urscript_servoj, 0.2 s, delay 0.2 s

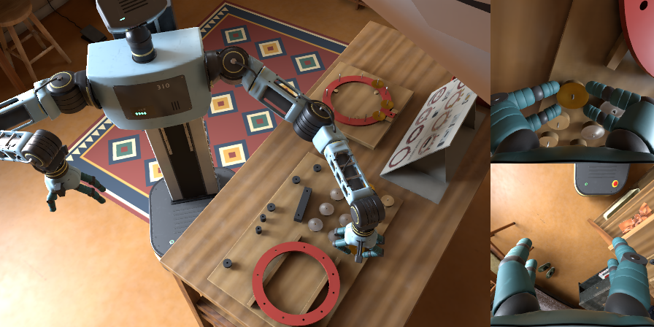R joints 89 72 -69 133 103 -104 -27, 356 -240 216, 0 0 -100, 0 100 0, 112, tips 19 -66 131, 19 66 131, -19 66 131, -19 -66 131. L joints 55 50 -43 51 62 -89 60, 551 497 12, 0 0 -100, -39 -92 0, 30, tips 19 23 109, 19 -23 109, -19 -23 109, -19 23 109. Torso joints 638. Base. Camera 1079 186 1248, -58 3 -81, 15 99 -7
servoj([1.5612, 1.2501, -1.2104, 2.3162, 1.8004, -1.8237, -0.4774]) # right
rq_move(0) # right
set_thumb([0.019, -0.066, 0.131]) # right
set_index([0.019, 0.066, 0.131]) # right
set_middle([-0.019, 0.066, 0.131]) # right
set_ring([-0.019, -0.066, 0.131]) # right
servoj([0.9607, 0.8649, -0.7558, 0.8927, 1.0749, -1.5537, 1.0430]) # left
rq_move(186) # left
set_thumb([0.019, 0.023, 0.109]) # left
set_index([0.019, -0.023, 0.109]) # left
set_middle([-0.019, -0.023, 0.109]) # left
set_ring([-0.019, 0.023, 0.109]) # left
set_torso([0.638])
set_base([0.000, 0.000, 0.0000])

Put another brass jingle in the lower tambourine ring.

servoj([0.9613, 0.8644, -0.7558, 0.8918, 1.0746, -1.5532, 1.0424]) # left
rq_move(204) # left
set_thumb([0.019, 0.019, 0.109]) # left
set_index([0.019, -0.019, 0.109]) # left
set_middle([-0.019, -0.018, 0.109]) # left
set_ring([-0.019, 0.020, 0.108]) # left
set_base([0.000, 0.000, -0.0004])
